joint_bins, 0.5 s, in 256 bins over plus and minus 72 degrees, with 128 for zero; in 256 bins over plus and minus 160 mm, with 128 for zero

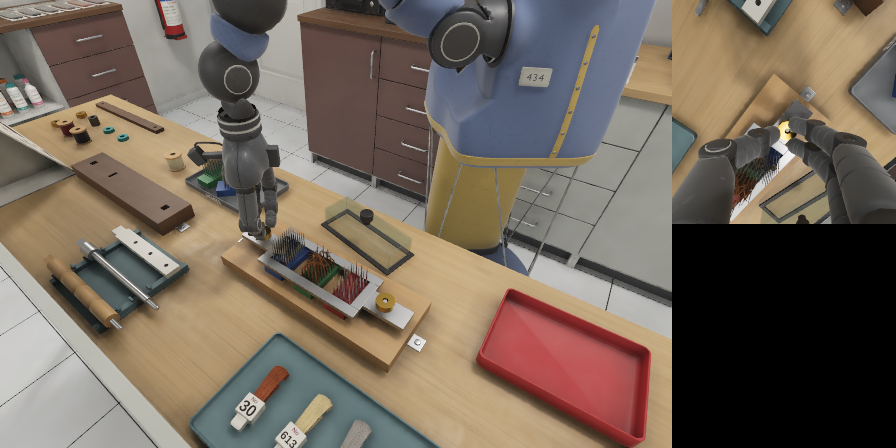R joints -6 126 -7 115 -61 27 -59, 550 -641 84, 0 1 -100, -100 -1 0, 9, tips 0 -16 177, 15 15 178, -15 15 178. Torso joints 495. Base. Camera 1036 -486 512, -75 -3 -66, -3 100 -1

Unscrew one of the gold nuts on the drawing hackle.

129 121 133 126 117 126 220 14 128 128 128 128 128 128 128 128 128 128 128 128 128
